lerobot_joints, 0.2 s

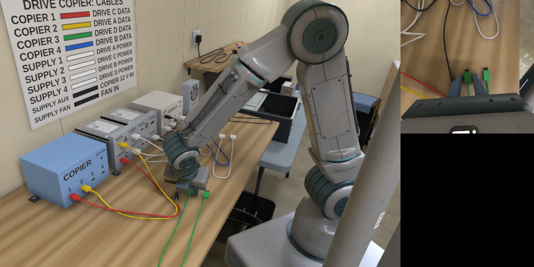R joints -67 17 -8 130 -36 46 130, 325 248 15, 35 -32 -88, -68 -73 0, 26. Torso joints 579. Base. Camera -248 565 548, 76 -45 -47, -48 -88 6
{"j1.pos": -66.9, "j2.pos": 16.9, "j3.pos": -8.3, "j4.pos": 129.6, "j5.pos": -36.2, "j6.pos": 46.0, "j7.pos": 130.2, "grip.pos": 23, "t1.pos": 579.5, "forward.pos": 0.0, "left.pos": 0.0, "turn_left.pos": 0.0}

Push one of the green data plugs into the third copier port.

{"j1.pos": -67.0, "j2.pos": 17.1, "j3.pos": -8.3, "j4.pos": 129.7, "j5.pos": -36.3, "j6.pos": 45.9, "j7.pos": 130.3, "grip.pos": 0, "t1.pos": 579.3, "forward.pos": -0.1, "left.pos": 0.0, "turn_left.pos": 0.0}
